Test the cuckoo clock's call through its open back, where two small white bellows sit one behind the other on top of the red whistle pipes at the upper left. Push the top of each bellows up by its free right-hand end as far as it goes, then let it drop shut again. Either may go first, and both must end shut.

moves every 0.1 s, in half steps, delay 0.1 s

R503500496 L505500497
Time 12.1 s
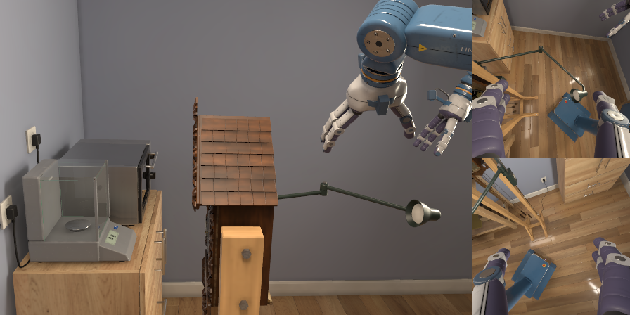C516 R631574536453588494512513598126t500425646i512574647m488574647e724513484 L562549447514579560599484498126t500575645i512426647m488426647e625516365

L493510505502494502500
L478534521503486507500
R504498499 L465558537502478511500
L458574544506472515500
L458578544507470519500
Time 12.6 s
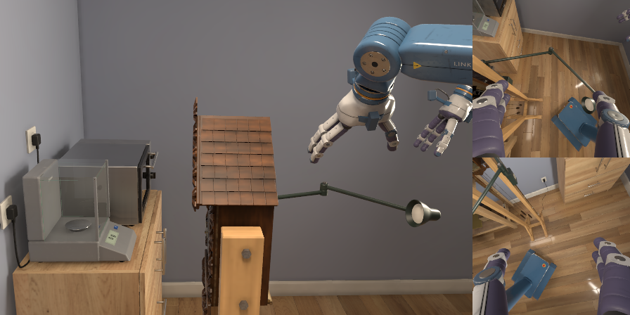C516 R631574536453588494512513598126t500425646i512574647m488574647e724513483 L556558453503578562599489509126t500575645i512426647m488426647e625516366

L464572534508468524500
L469564525510468526500
L473556516510468526500
L476550508509470528500
L477544502509470528500
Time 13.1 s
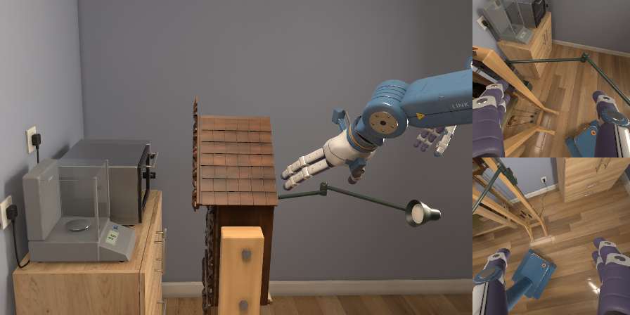C516 R631574536453588494512513598126t500425646i512574647m488574647e724513484 L545576462470571564593508536126t500575645i512426647m488426647e627515368

L479540492510472526500
L483530481514474527500
L488522474515474529500
L492518474513472529500
L495514471511472528500
